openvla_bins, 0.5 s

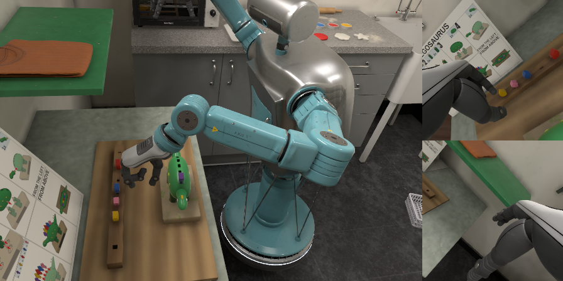R -118 -403 1060, -8 77 63, -97 10 -24, 96, tips 15 -12 123, 21 106 124, 4 106 125. L -159 95 765, -8 75 65, 97 -8 21, 17, tips 15 -24 124, 15 -69 126, 7 -43 74. Base. Camera 720, 8 -77 -63

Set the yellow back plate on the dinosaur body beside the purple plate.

128 128 128 128 128 128 255 128 128 128 128 128 128 128 128 128 81 165 133 126 126 127 45 128 128 128 128 128 128 128 128 128 128 128 128
